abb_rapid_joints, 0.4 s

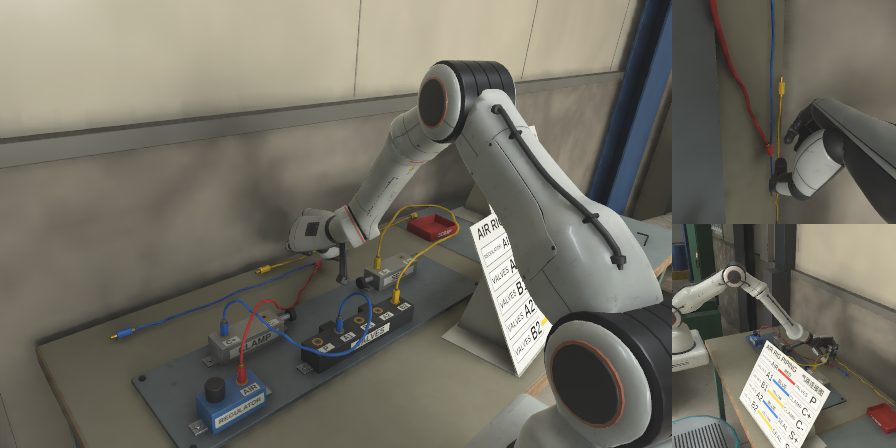R joints 21 53 89 -11 -23 -44, 819 -291 37, 37 -64 -67, 86 51 -1, 16, tips 24 40 155, 24 93 157, 9 61 105, -14 57 94, -30 56 84. Torso joints 578. Base. Camera 3 441 627, 66 -63 -42, -67 -74 5
MoveAbsJ [20.5,53.0,88.6,-11.1,-22.5,-43.6], vmax, fine, tool0;
g_MoveTo 16.4;
Set_thumb [24.4,39.6,154.9];
Set_index [24.2,93.3,156.8];
Set_middle [9.1,61.3,104.8];
Set_ring [-14.1,56.8,94.1];
Set_little [-30.2,55.8,84.1];
Set_torso [578.5];
Set_base [0.0,0.0,0.0];

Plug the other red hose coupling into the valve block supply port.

MoveAbsJ [22.2,55.8,88.3,-14.8,-26.6,-40.1], vmax, fine, tool0;
Set_thumb [23.7,39.9,155.2];
Set_index [24.8,93.2,156.4];
Set_middle [9.1,61.3,105.0];
Set_ring [-14.1,56.8,94.0];
Set_little [-29.8,55.8,84.3];
Set_base [0.0,-0.1,0.0];
